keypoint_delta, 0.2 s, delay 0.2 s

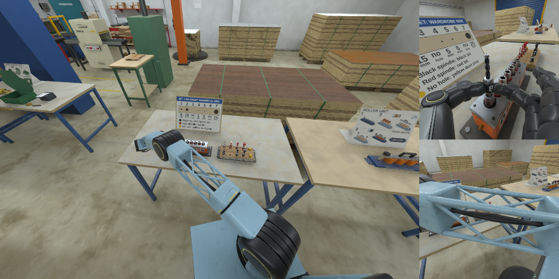R -238 778 792, 87 20 46, 44 13 -89, 11, tips 0 -19 157, 30 94 176, 0 16 160, -30 102 174. Camera 908, 0 71 71, 100 0 0

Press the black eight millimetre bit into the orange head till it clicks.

R501512500504500491495498510t500512494m500474483r500506496
